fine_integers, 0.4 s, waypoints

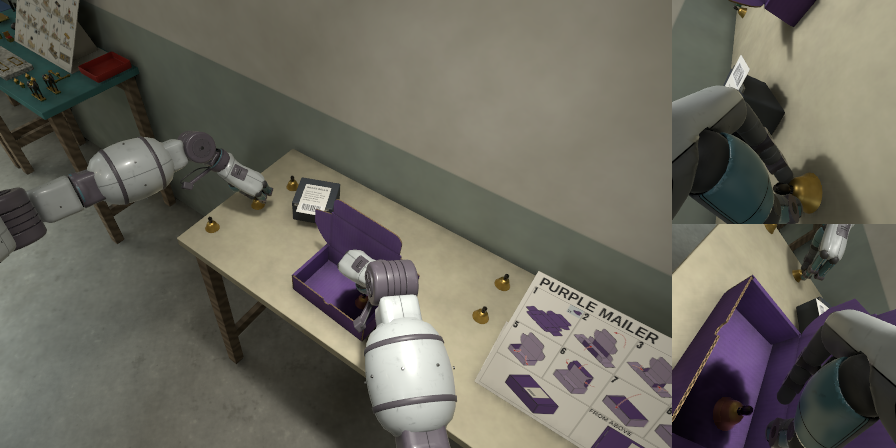R 762 -27 902, 43 -6 -90, 15 99 1, 8, tips 22 38 153, 24 78 155, 9 55 80. L 828 429 836, 40 14 -91, -34 94 -1, 5, tips 21 -38 153, 24 -73 156, 9 -54 93. Base. Camera 224 -346 1809, 52 41 -75, 64 -76 3
76215,-2740,90236,2013,26841,-330,822,2158,3796,15303,2364,7804,15480,873,5513,8013,82780,42924,83644,-4664,26681,965,547,2143,-3784,15344,2423,-7331,15588,883,-5411,9287,0,0,0

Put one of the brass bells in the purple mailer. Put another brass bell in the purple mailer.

75124,-11179,92569,4476,26690,-861,1868,2162,3117,15304,2242,8586,15476,875,5347,8846,82768,42929,83590,-4669,26686,983,0,2211,-4461,15159,2493,-6687,15319,884,-5353,8762,-6,-1,0
